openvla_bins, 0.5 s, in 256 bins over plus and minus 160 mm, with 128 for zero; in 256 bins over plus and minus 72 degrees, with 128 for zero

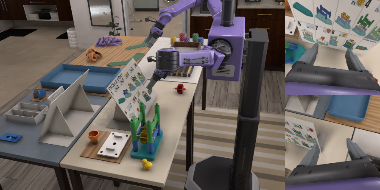R 38 -341 1875, -51 78 36, -14 -48 86, 80. L 49 -66 1610, -49 68 55, 25 -50 83, 80. Base. Camera 963, -7 -86 -50

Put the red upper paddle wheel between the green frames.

128 128 128 128 128 128 216 170 116 188 133 178 157 218 128 128 128
